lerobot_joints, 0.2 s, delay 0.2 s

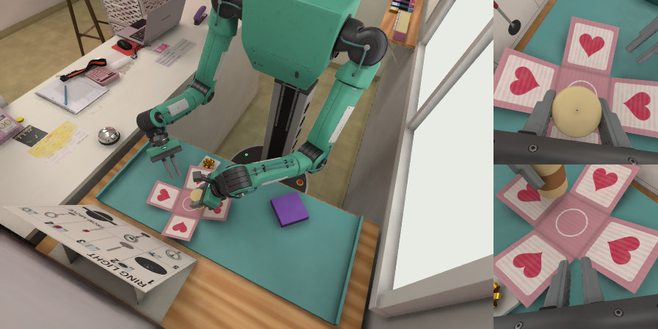R joints 13 13 -6 103 -130 85 -49, 583 -154 75, 30 63 -72, 90 -43 0, 14. L joints 26 0 -22 91 37 -85 141, 629 -20 103, 23 -60 -77, -93 -37 0, 49. Torso joints 764. Base. Camera 924 301 900, -52 -26 -82, -52 85 6
{"right_j1.pos": 12.6, "right_j2.pos": 12.8, "right_j3.pos": -6.2, "right_j4.pos": 102.7, "right_j5.pos": -130.0, "right_j6.pos": 85.4, "right_j7.pos": -49.3, "right_grip.pos": 13, "left_j1.pos": 26.3, "left_j2.pos": 0.0, "left_j3.pos": -21.8, "left_j4.pos": 91.3, "left_j5.pos": 37.1, "left_j6.pos": -85.2, "left_j7.pos": 141.0, "left_grip.pos": 44, "t1.pos": 763.9, "forward.pos": 0.0, "left.pos": 0.0, "turn_left.pos": 0.0}

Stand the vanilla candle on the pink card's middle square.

{"right_j1.pos": 12.6, "right_j2.pos": 12.8, "right_j3.pos": -6.2, "right_j4.pos": 102.8, "right_j5.pos": -130.0, "right_j6.pos": 85.4, "right_j7.pos": -49.3, "right_grip.pos": 13, "left_j1.pos": 27.4, "left_j2.pos": -3.8, "left_j3.pos": -25.1, "left_j4.pos": 83.2, "left_j5.pos": 37.6, "left_j6.pos": -81.2, "left_j7.pos": 135.0, "left_grip.pos": 40, "t1.pos": 763.9, "forward.pos": 0.1, "left.pos": 0.0, "turn_left.pos": 0.0}
